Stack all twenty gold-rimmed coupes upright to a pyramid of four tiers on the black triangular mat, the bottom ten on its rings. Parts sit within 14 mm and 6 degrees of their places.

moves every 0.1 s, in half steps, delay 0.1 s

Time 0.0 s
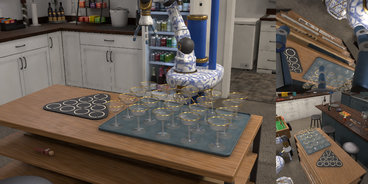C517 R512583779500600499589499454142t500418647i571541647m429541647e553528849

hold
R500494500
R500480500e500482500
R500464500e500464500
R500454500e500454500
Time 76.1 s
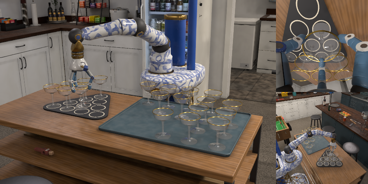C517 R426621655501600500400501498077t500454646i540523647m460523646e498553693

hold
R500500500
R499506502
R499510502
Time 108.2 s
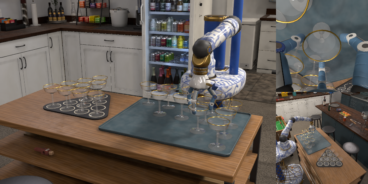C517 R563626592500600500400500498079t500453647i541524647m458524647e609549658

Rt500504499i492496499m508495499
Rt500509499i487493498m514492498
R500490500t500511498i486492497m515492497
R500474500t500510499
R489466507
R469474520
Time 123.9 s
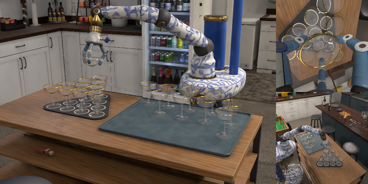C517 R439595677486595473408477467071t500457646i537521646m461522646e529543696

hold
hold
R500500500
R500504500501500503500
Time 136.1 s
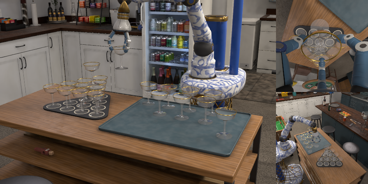C517 R472579686490599491461488409074t500455646i539522646m461522646e560518695

R404502552e405550508
R403510550e400558517
R403520543e401564530
R412532536499502502500e409566537
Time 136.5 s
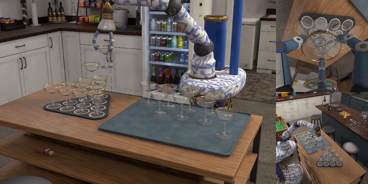C517 R451581697490599492461488409074t500455646i539522646m461522646e538531699

R423542526e422564537
R447542515499500502500
R469534507
R487518500i488491498m511492498
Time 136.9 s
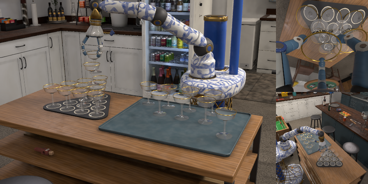C517 R439590702490599492461488409074t500455646i539522646m461522646e525542705

hold
R501498498
hold
R500500500
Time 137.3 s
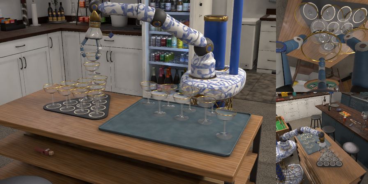C517 R438591702489599491461488409074t500455646i539522647m461522646e525542705

R500504500
R502508501
R502510501
R500508500
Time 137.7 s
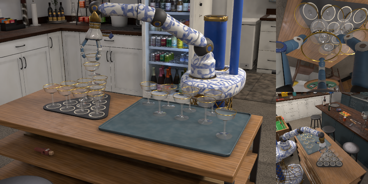C517 R438592702489599491461488409074t500455646i539522647m461522646e526542704

R500510500
R500510500
R500510500
R500510500
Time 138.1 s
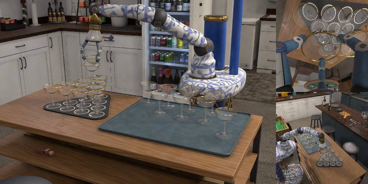C517 R438595702489599491461488409074t500455646i539522647m461522646e526542703

R502510501
R502510501
R500508500
R500508500
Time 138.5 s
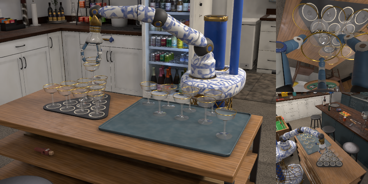C517 R438597702489599491461488409074t500455646i539522647m461522646e526542703

R500506500
hold
R500500500
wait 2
Rt500508499i491493498m508494498
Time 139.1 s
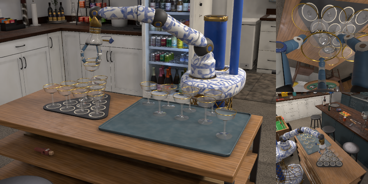C517 R438598702489599491461488409076t500453647i540522647m460522647e526543702

Rt500503500i497498500m503498500
Rt500499500i501500500m499500500
Rt500499500i501501500m499501500
Rt500498500i501501500m499501500
Rt500498500i502501500m498501500
Rt500495500i505503500m495503500
Rt500495500i505503500m495503500
Rt500497500
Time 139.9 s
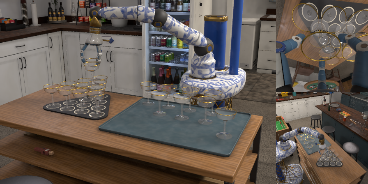C517 R438598702489599491461488409085t500449647i543525647m457525647e526543702

hold
R502498501
R502482501
R504462501
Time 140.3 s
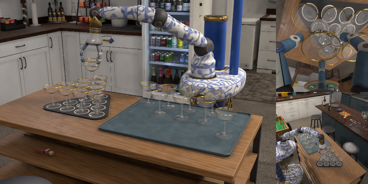C517 R438597702489599491461488409089t500447647i546526647m454526647e526542703

R506456500
R513462491
R528478477
R545492462501500498500
